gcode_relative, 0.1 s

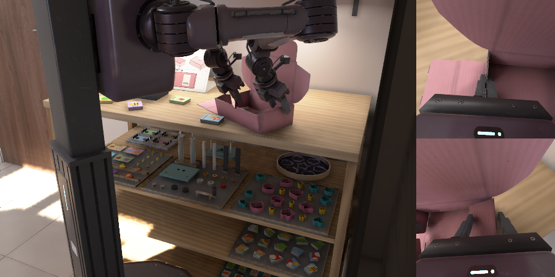R 545 -93 69, 58 6 -81, 0 -100 -7, 57. L 539 114 40, 53 0 -85, 1 -100 0, 2. Base. Camera -399 -963 506, 54 74 -40, 80 -59 0

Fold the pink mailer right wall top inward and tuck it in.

T1 G91 G1 X0.6 Y-0.8 Z-0.5 A0.0 B0.0 C0.0 S16.6
T2 G91 G1 X0.6 Y-0.8 Z-0.3 A0.0 B0.0 C0.0 S0.0
